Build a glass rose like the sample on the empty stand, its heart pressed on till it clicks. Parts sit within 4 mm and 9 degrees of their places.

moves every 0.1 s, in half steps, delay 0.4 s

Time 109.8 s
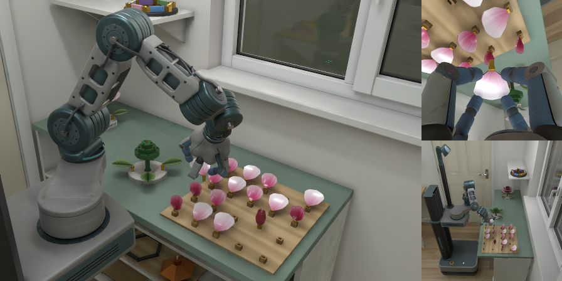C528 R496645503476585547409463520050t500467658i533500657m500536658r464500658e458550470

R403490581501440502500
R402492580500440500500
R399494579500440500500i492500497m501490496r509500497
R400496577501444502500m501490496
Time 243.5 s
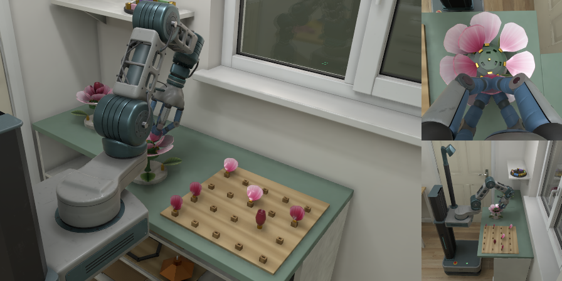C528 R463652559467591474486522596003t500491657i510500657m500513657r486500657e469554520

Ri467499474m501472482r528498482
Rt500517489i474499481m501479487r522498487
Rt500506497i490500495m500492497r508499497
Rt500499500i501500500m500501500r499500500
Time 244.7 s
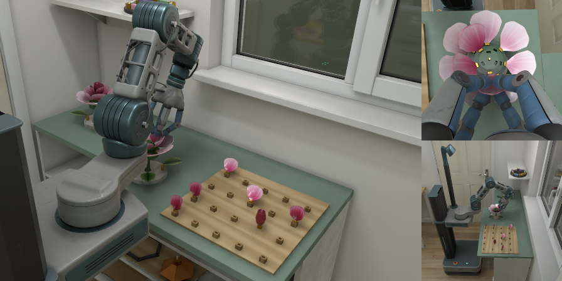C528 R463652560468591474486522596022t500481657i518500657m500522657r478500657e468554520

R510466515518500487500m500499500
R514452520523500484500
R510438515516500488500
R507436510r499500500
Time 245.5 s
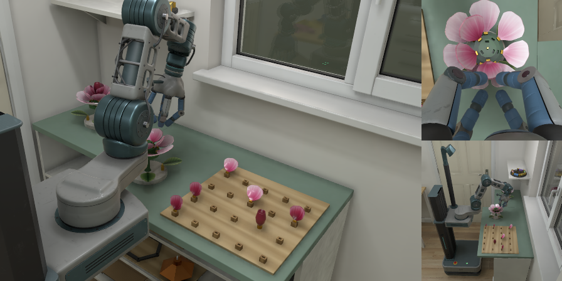C528 R466640564478597488488509599027t500477657i522500657m500523658r478500657e463547509

hold
hold
hold
R504502502
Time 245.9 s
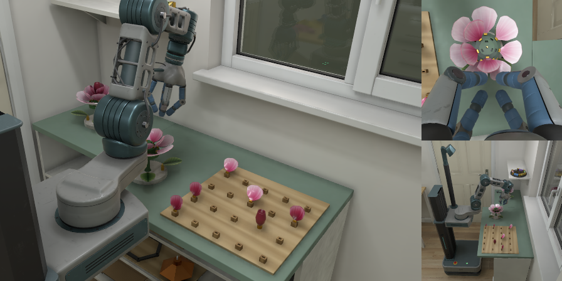C528 R467634564478597488488509599027t500477657i523500657m500523658r477500657e463547508

R517504510
R536508519502498499500e506512523
R556514526502498496500e508518531
R571522530502500496500e515526538
R590528529502500496500e525534541
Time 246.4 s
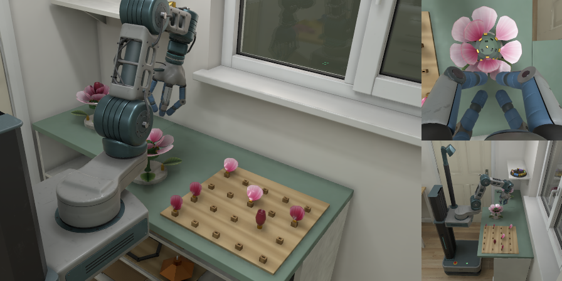C528 R467634564478597488488510599027t500477657i523500657m500523658r477500657e463547509

R604534522e531544539
R609540511502500496500e533550533
R613546496502500496500e535554524
R612550481e536558516
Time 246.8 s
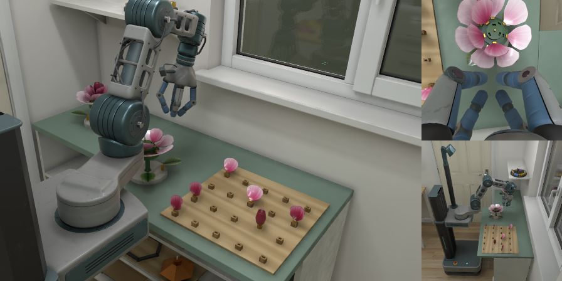C528 R480638570479597488487509599027t500477657i523500657m500523658r477500657e468553517

R607552468e537560508
R595552457e532558500
R581548452e523558494
R566542451503500498500e518554487
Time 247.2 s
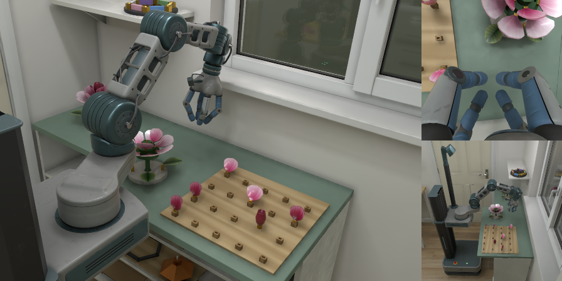C528 R503647571480597489487509599027t500477657i523500657m500523658r477500657e477565523

R550534457e512544486
R534524466e505532489
R518514480
hold
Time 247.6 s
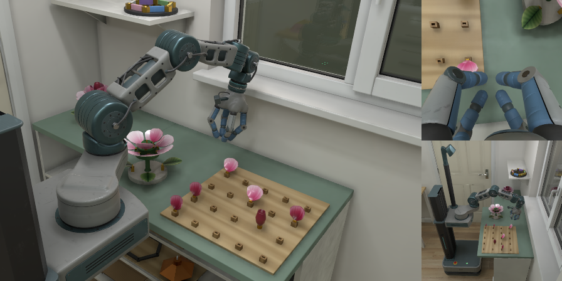C528 R522658561480597490487508599027t500477657i523500657m500523658r477500657e484577521

R502500499
hold
hold
R501508502493500505500
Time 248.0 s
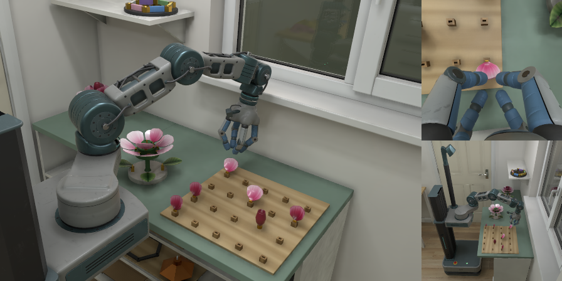C528 R528662555480598491487507599027t500477657i523500657m500523658r477500657e485581520

R501520502489500508500
R500536500485500510500
R498544497486500508500
R494540492491500504500
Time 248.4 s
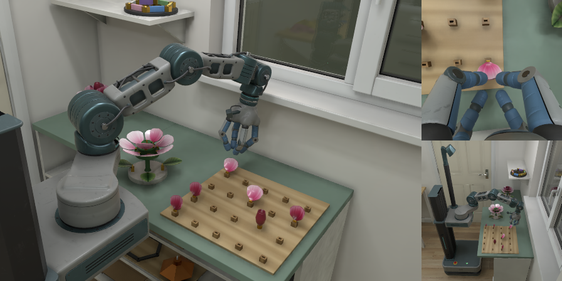C528 R528662555481598491487507599027t500477657i523500657m500523658r477500657e484581520

R491532487
R492518489
R495510493
hold
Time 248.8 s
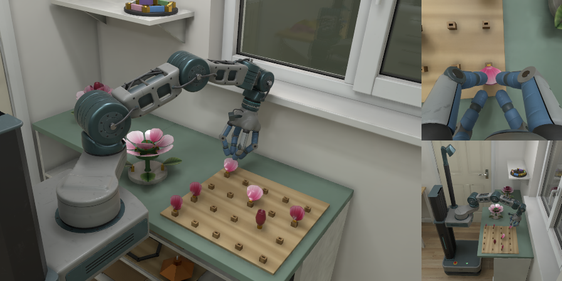C528 R528670554474595480486516598027t500477657i523500657m500523658r477500657e489589525

hold
R500500500
Rt500505500i495500500m500494500r505500500
hold
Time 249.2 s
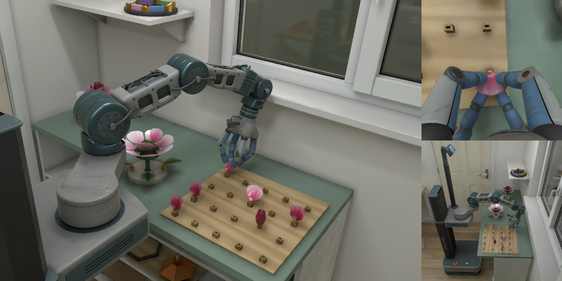C528 R526674552474594480486517598027t500477657i523500657m500523658r477500657e488589524

Rt500505500m500494500r505500500
Rt500505500i495500500m500494500r505500500
Rt500505500i495500500m500494500r505500500
Rt500505500i495500500m500494500r505500500
Rt500505500i501500500m500499499r501500500
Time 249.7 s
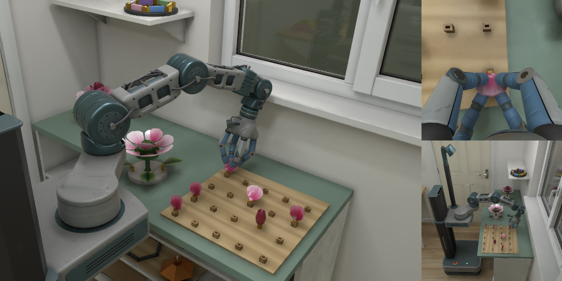C528 R526674552474594480486517598018t500482658i519500657m500518658r480500657e488589525

Rt500506500i501500500
Rt500503499i498500499m500497498r502500499
Rt500508495i485500493m500483492r515500493
Rt500515489i474500484m500471483r527500484
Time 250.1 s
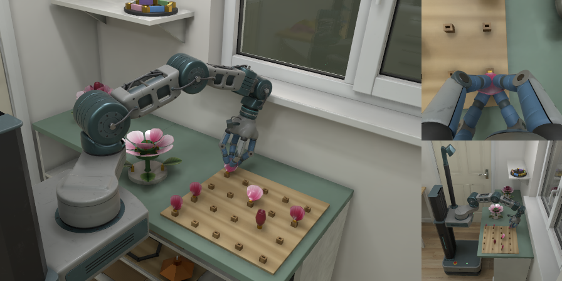C528 R526673553474595480486517598009t500487658i516500658m500515659r484500658e488589525

Rt500521485i468500478m500465476r533500477
Rt500520487i472500481
R501500502497500502500r531500479
R502498503493500505500i473500482
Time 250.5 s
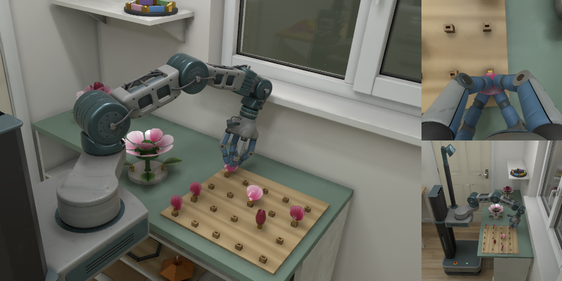C528 R526674552474594480486517598005t500489657i513500657m500514658r486500658e488589525

R502496503493500505500
R501490502495500503500
R501484502
R500480500
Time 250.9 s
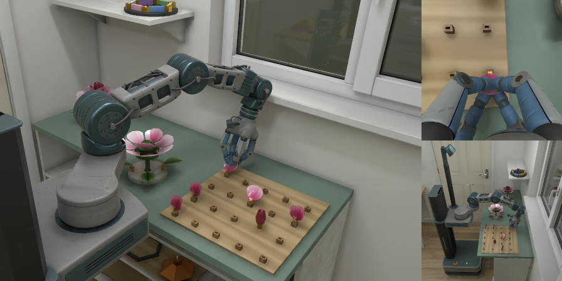C528 R526674552473594478486519597004t500490656i511500656m500513658r487500657e490590526

R500482500
R500484500
hold
hold
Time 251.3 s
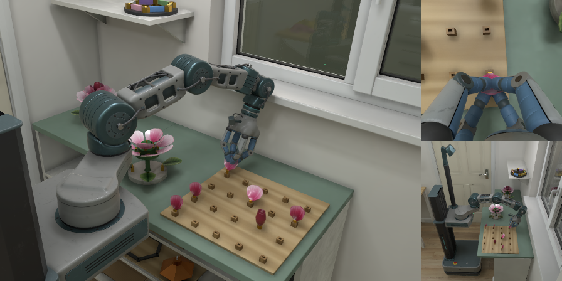C528 R527671553471592475486521597004t500490656i511500656m500513658r487500657e491589526

Ri474501482m499466476r530501478
hold
hold
R499490498i474501483m499467477r530501479
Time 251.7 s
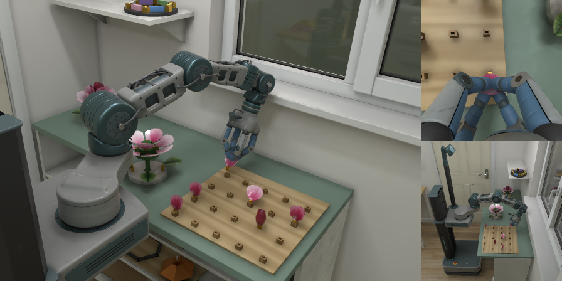C528 R526669553471592475486521597004t500490656i511500656m500513658r487500657e491588526

R499480498
R498462497i474501483m499466477r530501479
R494446495500498500500i474501483m499466476r530501479
R484434494500490500500i475501483m499466477r530501479
R470430497498480501500i475501483m499467477r530501479
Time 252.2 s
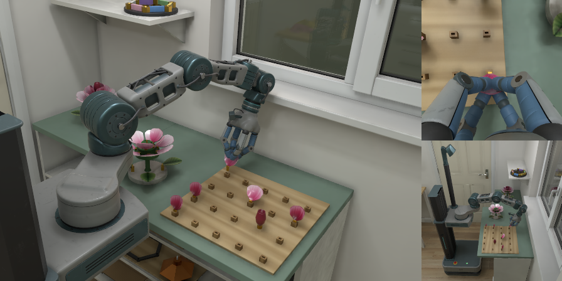C528 R526667553471592476486521597004t500490656i511500656m500513658r487500657e491587526

R458436496498466501500i475501483m498467477r530501479
R448446496500452503500i475501483m498467476r530501479
R437452498500442503500i475501483m498466476r530501479
R433458499498434501500i475501483m498466476r530501479
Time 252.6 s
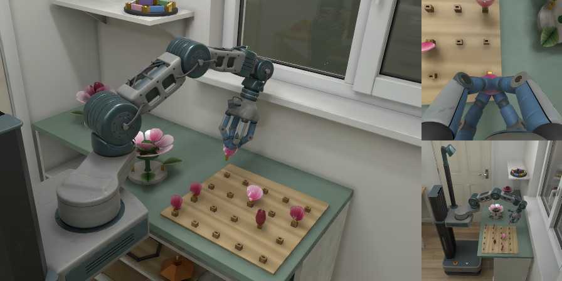C528 R523654552473593474479521595003t500490656i511500656m500512658r487500657e488573524

R429464497498432501500t499519488i475501483m498466476r530501479e451462486
R426466496498432501500t499519488i475501483m498466476r530501479
R423470499498430501500t499519488i475501483m498466476r530501479
R423474496498430501500t499519488i475501483m498466476r530501479
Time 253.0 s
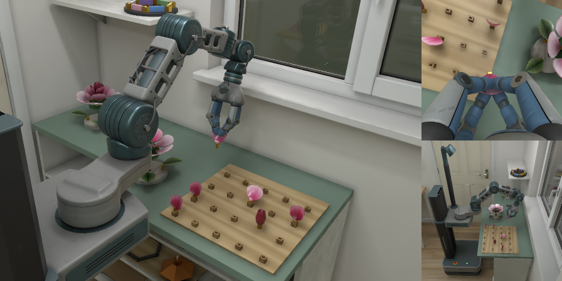C528 R513644551483592466448521583003t500490656i511500656m500512658r487500657e483562522

R424478493497432500500t499519488i475501484m498466476r530501479
R421482493497432500500t499519488i475501484m498466476r530501479
R419486494497432500500t499519488i475502484m498466476r530501479
R421488493498432501500t499519488i475502484m498466476r530501479
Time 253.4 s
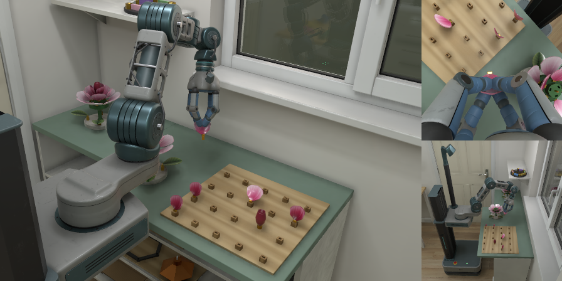C528 R496637550504592462411520541003t500490656i511500656m500512658r487500657e468552516

R421492490498432501500t499519487i475502483m498466475r530502478
R421494490497432500500t499519487i475502483m498466475r531502478
R421496490497432500500t499519488i475502484m498466476r531502479
R421496490498432501500t499519488i475502484m497466476r531502479
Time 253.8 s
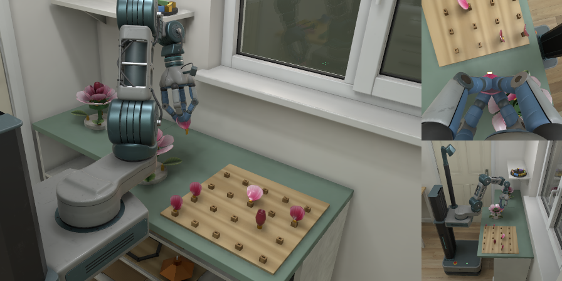C528 R480633549522592468403521492003t500490656i511500656m500512658r487500657e456547508

R423496489498434501500t499519488i475502484m497466476r531502479
R423498489500436500500i476502483m497466475r531502478
R424504490500444500500t499519488i476502484m497466475r531502478
R429512490498454501500t499519488i476502484m497466475r531502478
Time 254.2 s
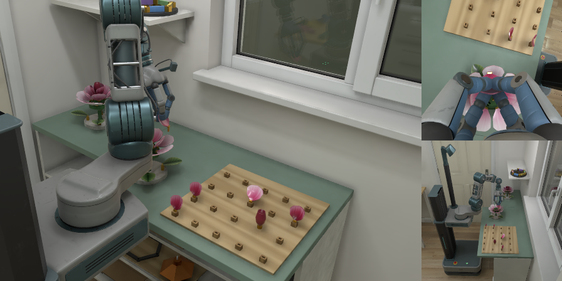C528 R463632547536592482419521445004t500490656i511500656m500512658r487500657e449543499

R447532491498468501500t499519488i476502484m497466475r531502478
R467550494498480501500t499519488i476502484m497466475r531502478
R484554499t499519488i476502484m497466475r531502478
R494546499501498502500t499519488i476502484m497466475r531502478
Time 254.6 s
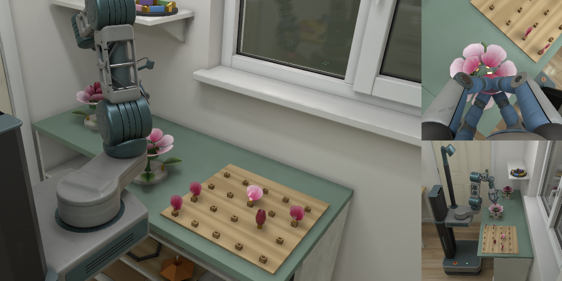C528 R447633546541591498449521417004t500490656i511500656m500512658r487500657e445541492

R500534500t499519488i476502484m497466475r531502478
R502522499t499519488i476502484m497466475r531502478
R502510499t499519488i476502484m497466475r531502477
Rt499519488i476502484m497466475r531502477
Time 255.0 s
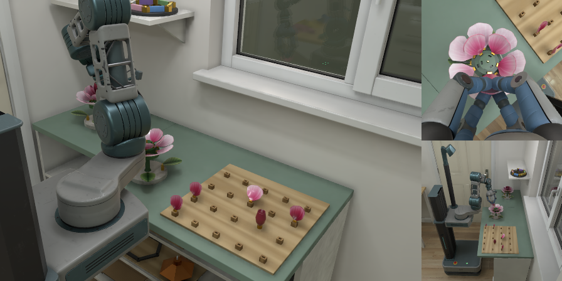C528 R443644545541591501457521412004t500490656i511500656m500512658r487500657e442542495

Rt499519488i476502485m497466475r531502478
Rt499519488i476502485m497466475r531502478
Rt499519488i477502485m497466475r531502478
Rt499519488i477502485m497466475r531502478
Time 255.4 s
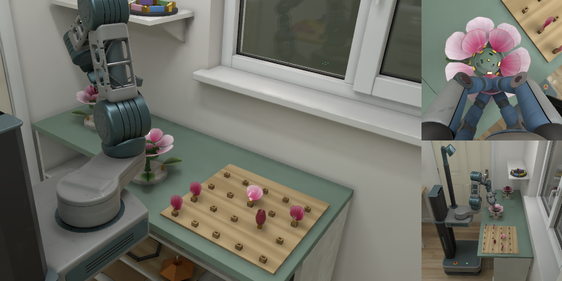C528 R443647545540591502457521412003t500490656i511500656m500512658r488500657e441542496

R500500500t499519488i477502485m497466475r531502477
R501506502499498498500t499519488i477502485m497465475r531502477
R501510502t499519488i477502485m497465475r531502477
R500510500t499519488i477502485m497465475r532502477
R500508500t499519488i477502485m497465474r532502477
R500506500t499519488i477502485m497465474r531502477
R500506500t499519488i477502485m497465474r531502477
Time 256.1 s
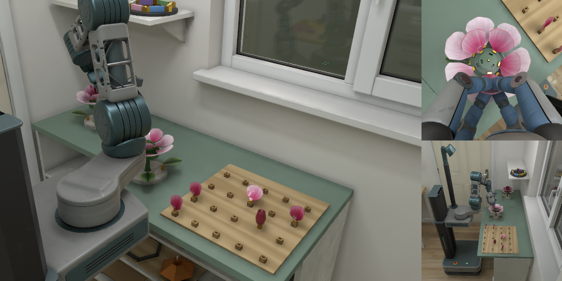C528 R443648545541591501457520412003t500490656i511500656m500512658r488500657e441543497

Rt499519488i477502485m497465474r531502477
Rt499519488i477502485m497465474r532502477
Rt499519488i477502485m496465474r532502477
Rt499519488i477502485m496465474r531502477
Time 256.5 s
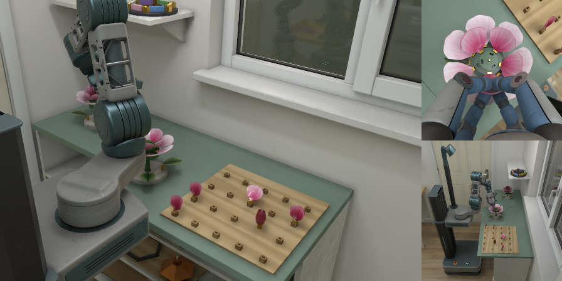C528 R443649545541591501457520412003t500490656i511500656m500512658r488500657e440543498

Rt499519488i477502485m496465474r531502477
R500504500502500499500t499519488i477502485m496465474r532502477
R500510500500500497500t499519488i478502486m496465474r532502477
R500510500t499519488i478502485m496465474r531502477
R498508501t499519488i478502486m496465474r531502478
R500506500t499519488i478502486m496465474r531502477
R500504500t499519488i478502486m496465474r532502477
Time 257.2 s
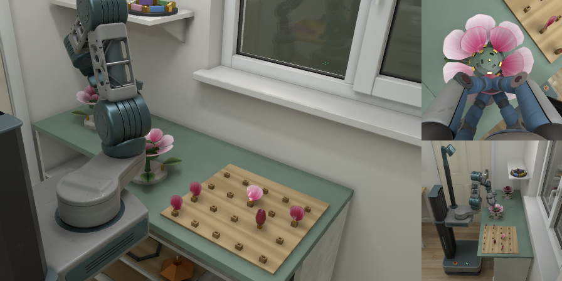C528 R443650545541591502458521412003t500490656i511500656m500512658r488500657e439543499

Rt499519488i478502486m496465474r532502477
Rt499519488i478502486m496465474r532502477
Rt499519488i478502486m496465474r531502477
Rt499519488i478502486m496465474r531502477
